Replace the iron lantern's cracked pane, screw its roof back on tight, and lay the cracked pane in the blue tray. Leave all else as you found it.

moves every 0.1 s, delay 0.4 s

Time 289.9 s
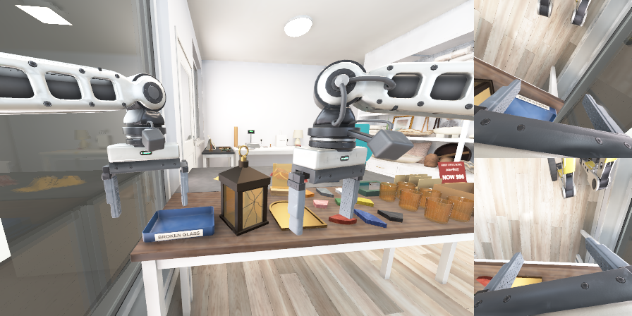C510 R537542314500600500408500461110e601501283 L457542325500600500408500460110e427499261 E477510

hold
E503510
E509535
E519569
E527599
E532617
E531616
E526596
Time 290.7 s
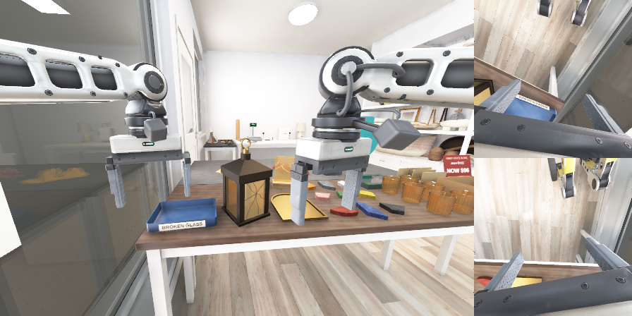C514 R539541313500600500407500462110e602499281 L459540325500600500407500462110e427497262 E479514

E517562
hold
hold
hold
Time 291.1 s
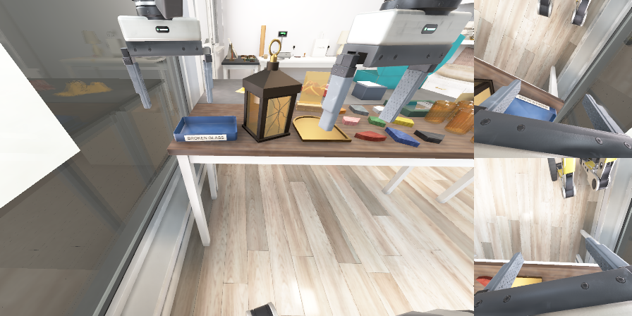C538 R548531309500600500404500473110e607490269 L471531330500600500404500473110e432488271 E485538

hold
hold
hold
hold
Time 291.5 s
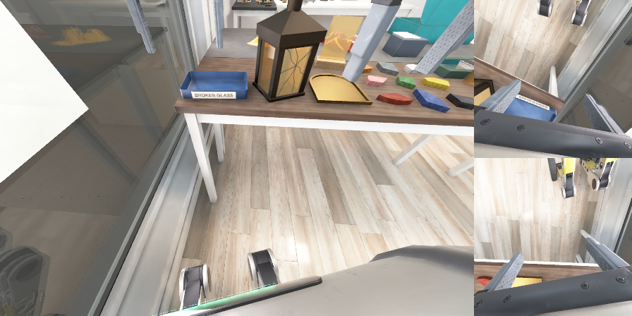C550 R553527308500600500402500479110e610485265 L477526334500600500402500479110e434484277 E488550

R500498500 L500498500
R500494500e500494500 L500494500e500494500
R500488500e500488500 L500488500e500488500
R500484500e500483500 L500484500e499482500
R500481500e500480500 L500480500e500480500
R500476500e499478500 L500476500e501478500
R500474500e499477499 L500474500e502478500
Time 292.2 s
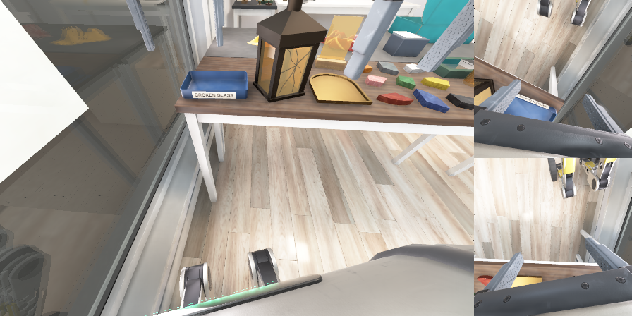C550 R553526308500600500402500479110e609486265 L477526334500600500402500479110e434484277 E489550

R500475500e499478500 L500475500e501478500
R500478500e500479500 L500478500e500479500
R500480500e500479500 L500480500e500479500
R500479500e500479500 L500480500e500479500
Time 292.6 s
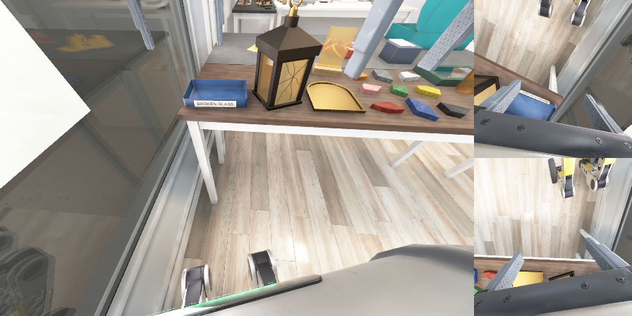C550 R553525308500600500402500479110e609486265 L477525334500600500402500479110e435484277 E489550

R500480500e500479500 L500480500e499479500
R500480500e500479500 L500479500e499479500
R500479500e500479500 L500478500e500479500
R500479500e500479500 L500479500e500479500
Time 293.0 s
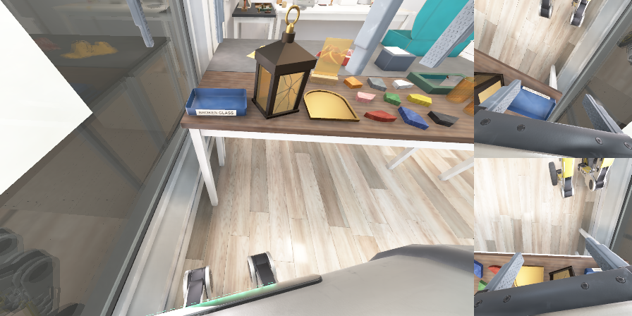C550 R553525308500600500402500479110e609485264 L477524334500600500402500479110e435484277 E489550

R500479500e500479500 L500479500e500479500
R500480500e500479500 L500480500e499479500
R500479500e500479500 L500480500e500479500
R500479500e500479500 L500479500e500479500
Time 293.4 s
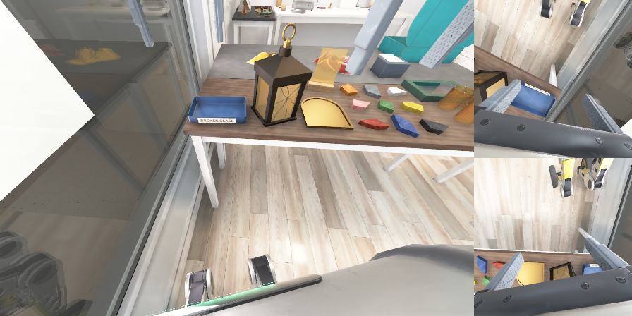C550 R553525308500600500402500479110e609485264 L477524334500600500402500479110e435484277 E489550

R500478500e500479500 L500478500e500479500
R500479500e500479500 L500479500e500479500
R500480500e500480500 L500481500e500479500
R500480500e500480500 L500480500e500480500
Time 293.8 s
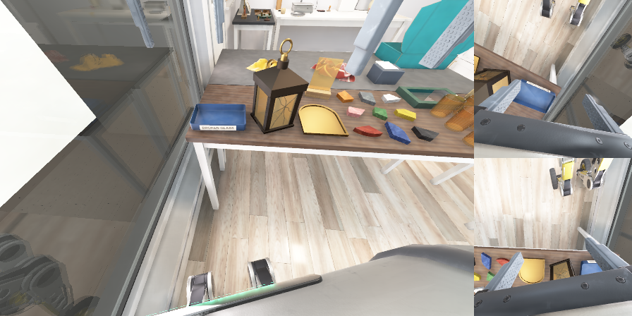C550 R553525308500600500402500479110e609485264 L477525334500600500402500479110e435484277 E489550

R500480500e500480500 L500479500e500480500
R500481500e501480500 L500481500e499480500
R500480500e500479500 L500480500e500479500
R500480500e500480500 L499480500e499479500
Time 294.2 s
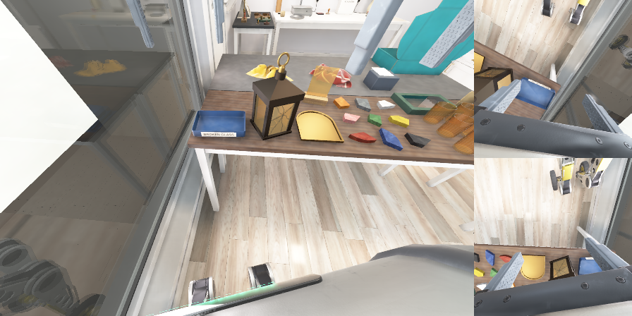C550 R553525308500600500402500479110e609485264 L477525334500600500402500479110e435484277 E489550

R500483500e501481500 L500483500e499480500
R500488500e502485501 L500488500e498483501
R500494500e501491500 L500494500e499490501
R500498500
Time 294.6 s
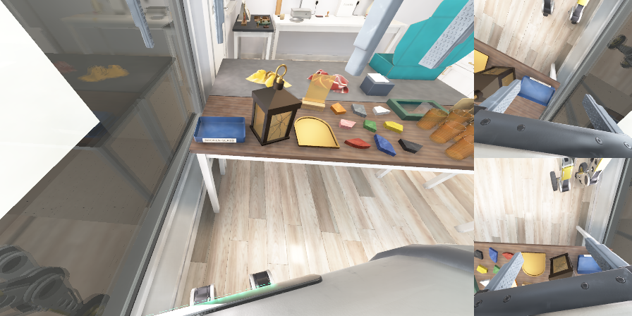C550 R553525308500600500402500479110e609486264 L477525334500600500402500479110e435484277 E489550

R500499500
hold
hold
hold
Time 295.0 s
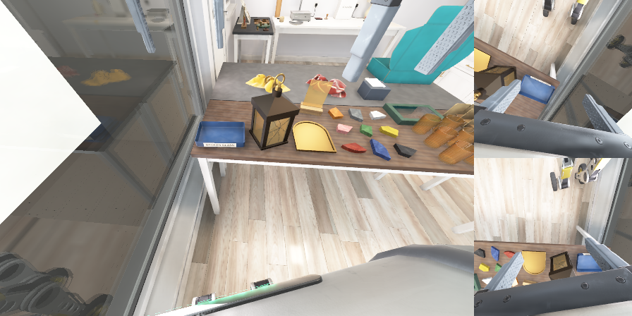C550 R553527308500600500402500479110e610485265 L477527334500600500402500479110e434484277 E489550

B500500499
B500500495
B501500489
B501500481
B502500474
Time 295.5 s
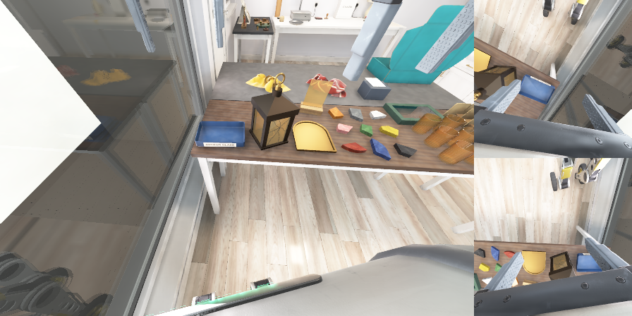C550 R553527308500600500402500479110e609485265 L477526334500600500402500479110e434483277 E489550

L501499500 B502500468
B502500461
R501500500 L501500500 B502500455
L501500500 B503500449
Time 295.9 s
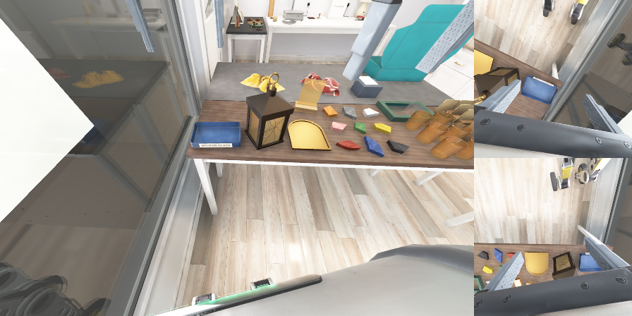C550 R553527308500600500402500479110e609485266 L477526334500600500402500479110e434483276 E489550

B504500444
R500500500 B504500439
B504499434
B504499430
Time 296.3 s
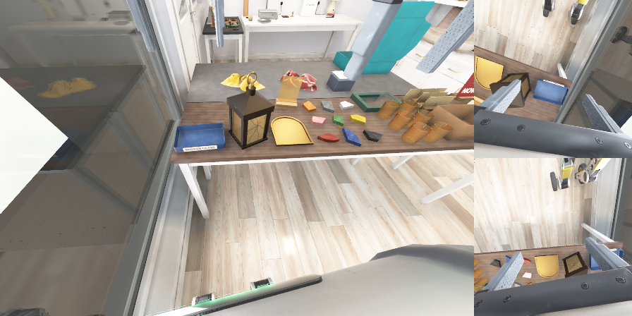C550 R553527308500600500402500479110e609485266 L477526334500600500402500479110e434483275 E489550

R501500499 L501500500 B504500426
L501500500 B504500422
B505500420
B505500418
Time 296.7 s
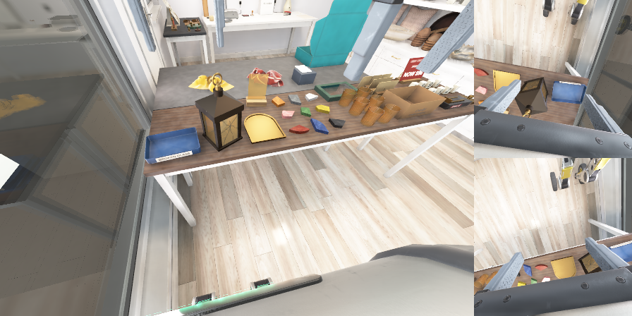C550 R553527308500600500402500479110e609485267 L477526334500600500402500479110e433484275 E489550

B505500416
B505499415
B505499414
B505499414
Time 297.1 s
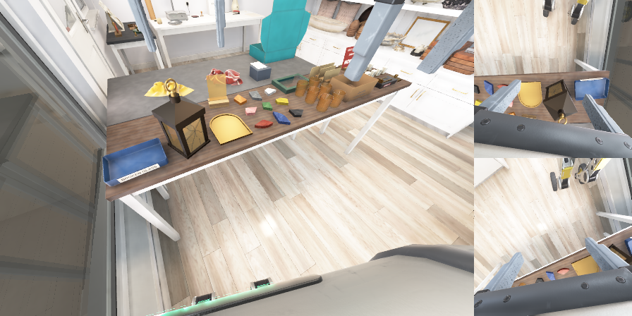C550 R554527307500600500402500479110e609485267 L478526334500600500402500479110e433484275 E489550

B505500415
B505500417
B505500419
B505500421
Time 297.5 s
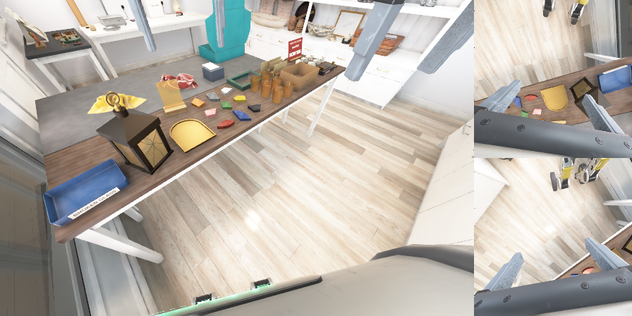C550 R553527307500600500402500479110e608485267 L478526334500600500402500479110e433484274 E489550

B505500423
B504499426
B504499431
B504500436
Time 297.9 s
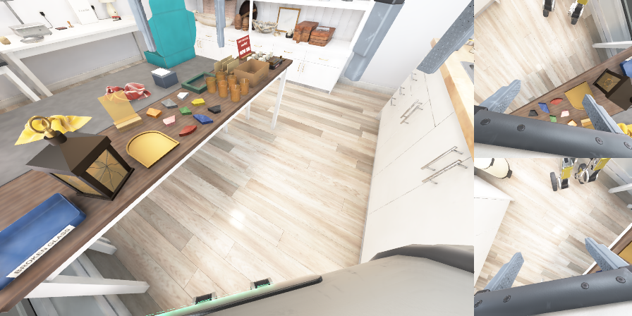C550 R553527307500600500402500479110e609485267 L478526334500600500402500479110e433484275 E489550

B504500440
B503500445
B503500451
R500500500 L500500500 B502500457
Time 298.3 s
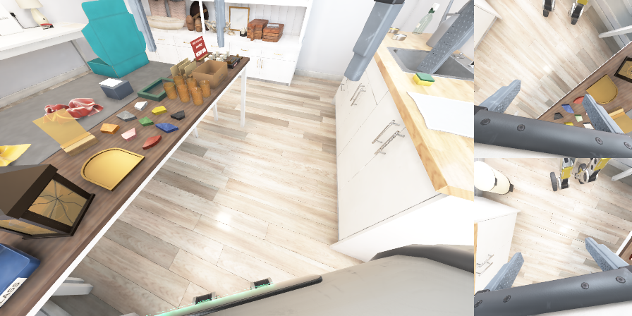C550 R553527307500600500402500479110e610485264 L478526334500600500402500479110e435484277 E489550

B502500463
L499500500 B502500469
B502500476
R499500501 L499500500 B501500483
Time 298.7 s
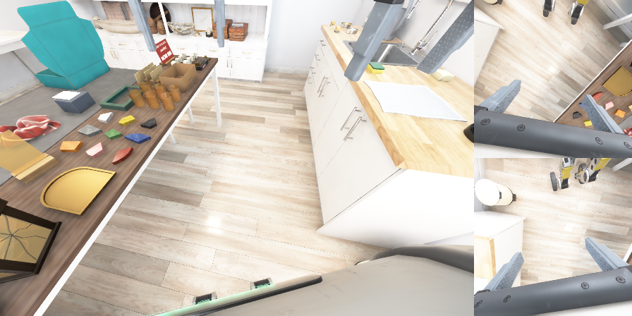C550 R553527307500600500402500479110e609485266 L478526334500600500402500479110e434484276 E489550

B500500491
hold
B502500504
L499500500 B505500511
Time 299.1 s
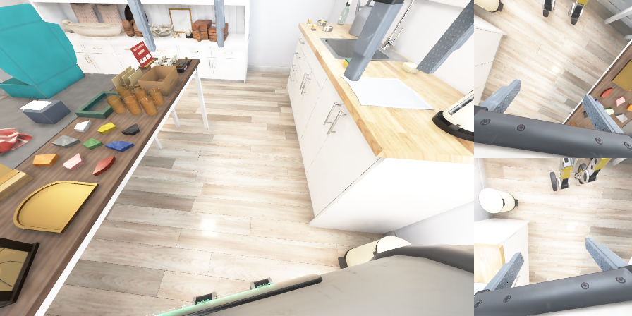C550 R553527308500600500402500479110e609485265 L477526334500600500402500479110e434484276 E489550

B509500519
B512500526
R499500501 B515500533
B517501539
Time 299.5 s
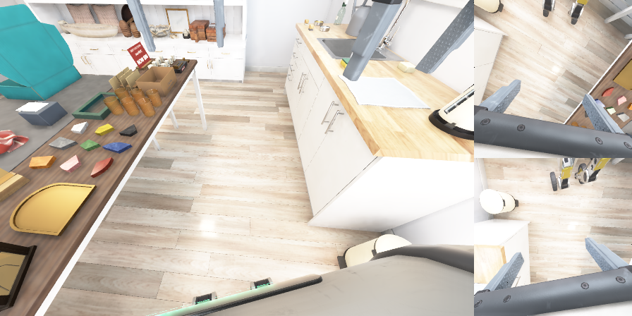C550 R553527308500600500402500479110e609485265 L477526334500600500402500479110e434484277 E489550

L499500500 B520501545
B522501551
B525501557
B527502562
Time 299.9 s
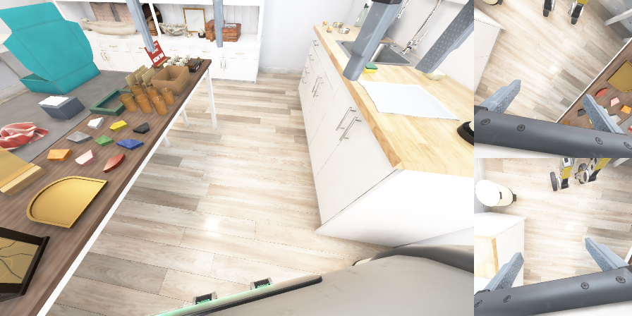C550 R553527308500600500402500479110e609485265 L477526334500600500402500479110e434483277 E489550

B530502567
B531502571
R499500500 B533502575
R499500500 L499500500 B534502578
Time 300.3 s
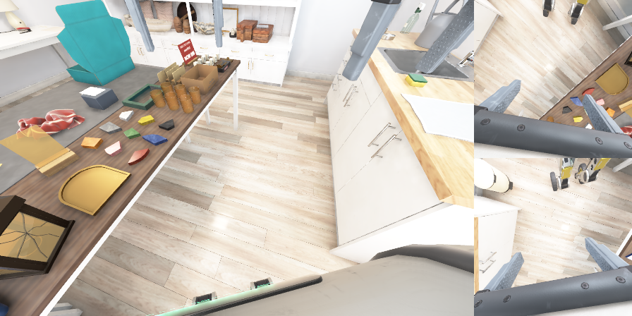C550 R553527308500600500402500479110e610485261 L477526334500600500402500479110e435483277 E489550

B536503581
B537503583
B537503584
B537503585
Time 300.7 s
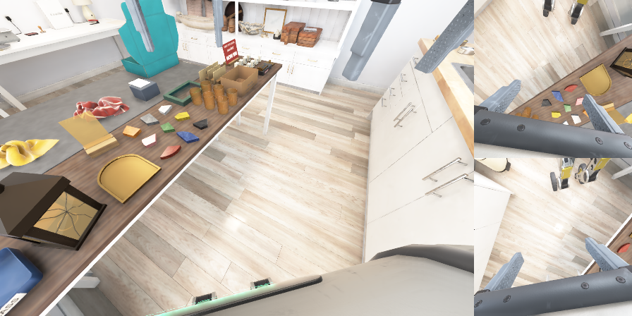C550 R553527308500600500402500479110e609485265 L477526334500600500402500479110e434483277 E489550

B537503586
B537503585
B537503584
B536503582
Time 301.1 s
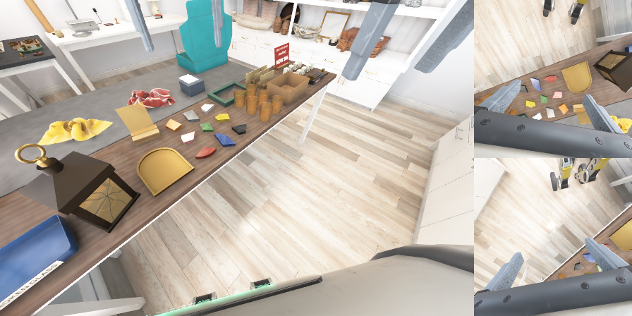C550 R553527308500600500402500479110e609485265 L477526334500600500402500479110e434483277 E489550

B535502580
B534502577
B533502574
B531502570
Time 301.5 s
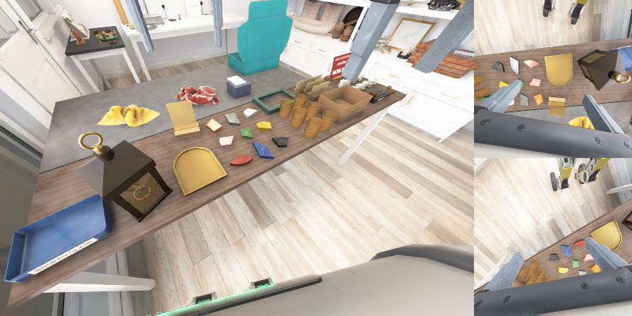C550 R553527308500600500402500479110e611485259 L477526334500600500402500479110e436483277 E489550

B529502566
B526502561
B524501555
L501500499 B522501550
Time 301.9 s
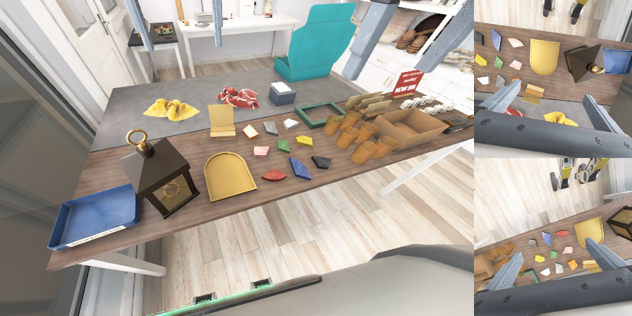C550 R553527308500600500402500479110e611485260 L477526334500600500402500479110e436483277 E489550

B519501544
L501500500 B516501537
R501499499 B514500530
B511500524
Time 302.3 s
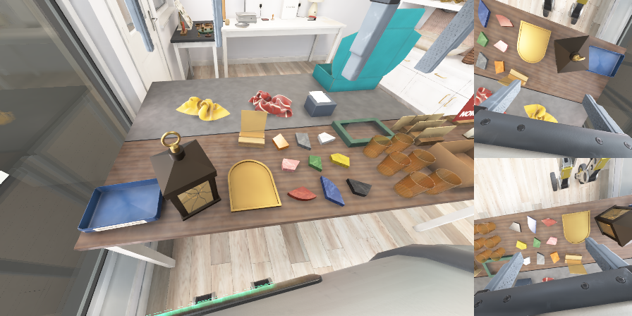C550 R553527308500600500402500479110e610485262 L477526334500600500402500479110e435483277 E489550

R501500500 B507500517
R500500499 L501500500 B504500509
hold
hold
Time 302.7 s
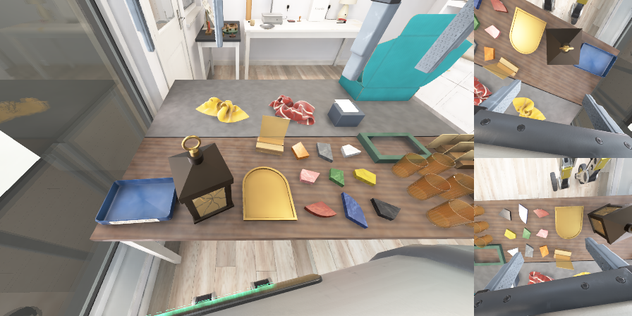C550 R553527308500600500402500479110e609485265 L477526334500600500402500479110e434484277 E489550

hold
R500500500
hold
hold
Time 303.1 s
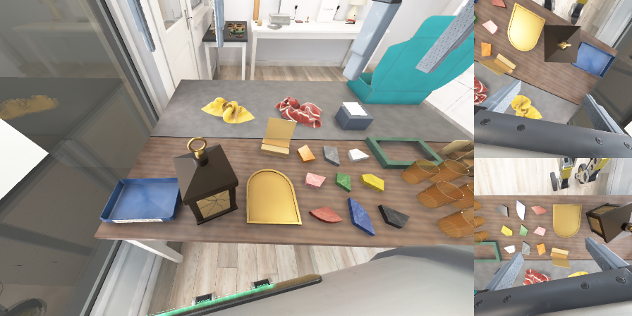C550 R553526308500600500402500479110e609485265 L477526334500600500402500479110e434484277 E489550

L490502495500507500493
L478505488500515500480
L464507482500522500500
L455510478500527500485e451503481
L451511475500531500500e448507477
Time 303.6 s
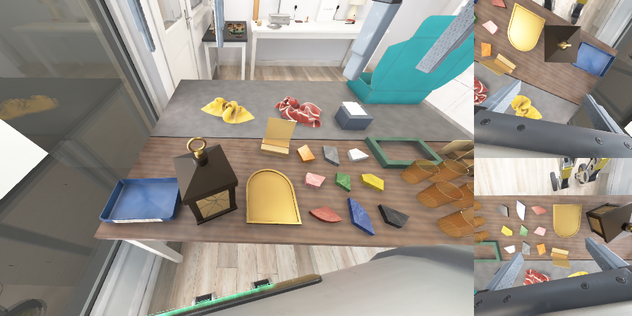C550 R553527308500600500402500479110e609485265 L477526334500600500402500479110e434484277 E489550

L449512473500533500485e449512475
L448513473499534500500e451517473
L448514474499535500500e454520472
L449515474499535500500e458523470
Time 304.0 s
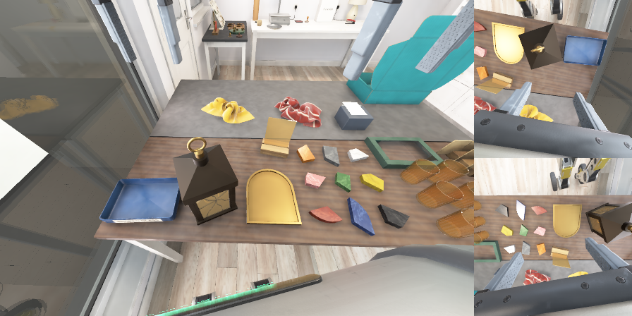C550 R553527308500600500402500479110e610485265 L463529327500600500400500509075e418484271 E489550

L450515474500533501500e462525468
L454516476500529501500e468525469
L461515480500525500500e475522472
L472515486499519500500
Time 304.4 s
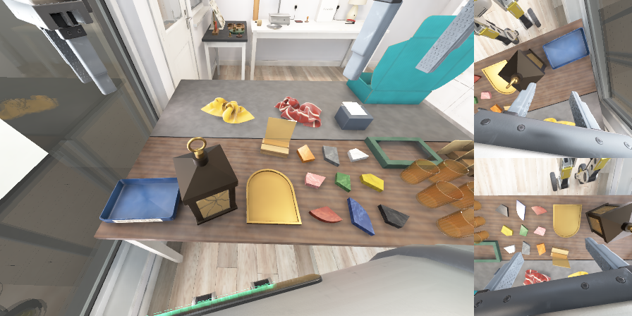C550 R553527308500600500402500479110e610485265 L439536314501600500421500561060e397491259 E489550

L483513491499513501500
L492507496500507501500
hold
L500500500
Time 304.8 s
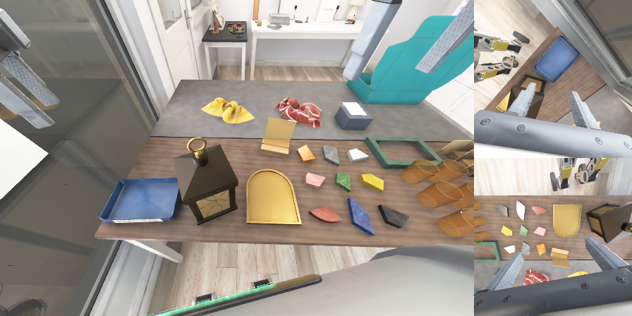C550 R553527308500600500402500479110e610485265 L421542304501600501452500588060e383502246 E489550

hold
hold
R501500500
R503500500500502501500
R505500501500505502500
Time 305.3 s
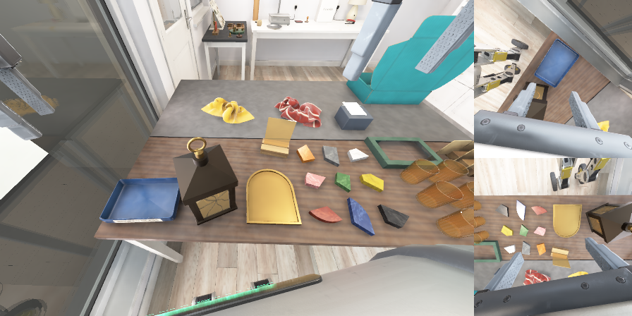C550 R553527308500600500402500479110e609485265 L417545302500600500460500592060e380505242 E489550

R508500501501507502500
R511500501501509503500e508507491
R513500501501511504500e510509489
R514501501501512506500e511512489
R516502501500514506500e513515489
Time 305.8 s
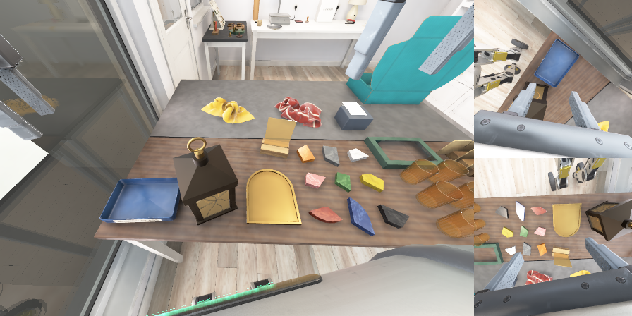C550 R555527308498600500401498484110e611486264 L417545302500600500460500592060e380505242 E489550

R516504501499515507500e514518489
R516505501499516508500e515522490
R515507501499517509500e515526491
R513509501497517510500e514527492
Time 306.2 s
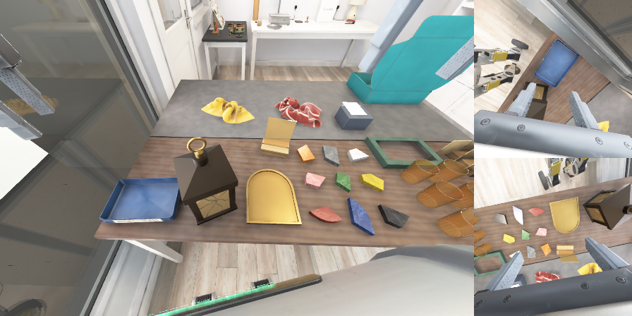C550 R560527308492600502400492498110e615490260 L417545302500600500460500592060e380505242 E489550

R510512502496516511500e513529495
R507513503495515511500e512532499
R503514503494514511500e509533504
R498515504493513511500e507534507
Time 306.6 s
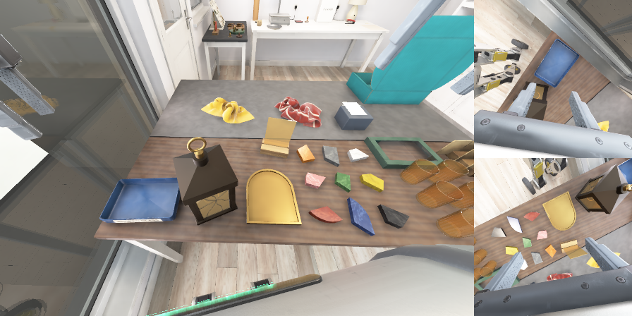C550 R566529309481598504404481522110e621500256 L417545302500600500460500592060e380505242 E489550

R492515505493512510500e505534511
R487515506492510509500e502532517
R481514506491508508500e498530522
R477513506491506507500e495528526
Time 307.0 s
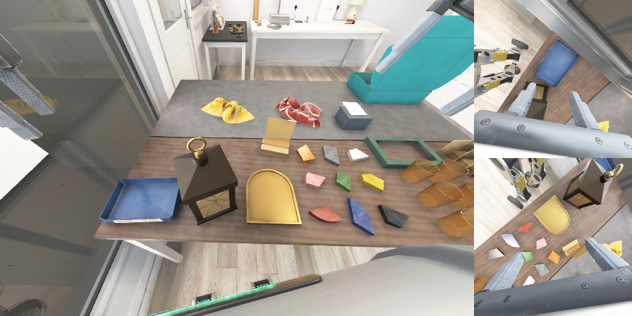C550 R569535310463593502418467547110e626513255 L417545302500600500460500592060e380505242 E489550

R473510506491504505500e492522529 Le500500500
R469508505491503502500e490516532
R464505504492502500500e486512536
R463504503493501498500e482506538
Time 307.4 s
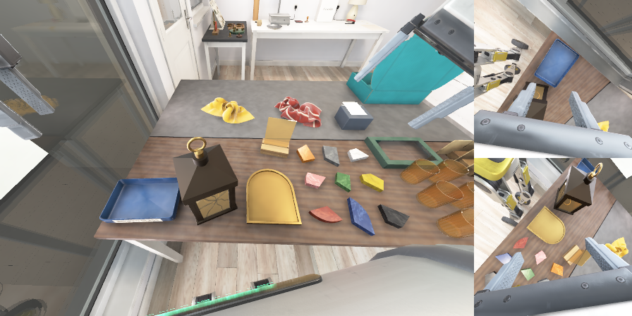C550 R563541313451587497431464562110e627527262 L417545302500600500460500592060e380505242 E489550

R466503501494500496500e482500534
R468501499495500494500e480493533
R469500498496501492500e479488531
R471500497498501490500e478484528 Le500499500
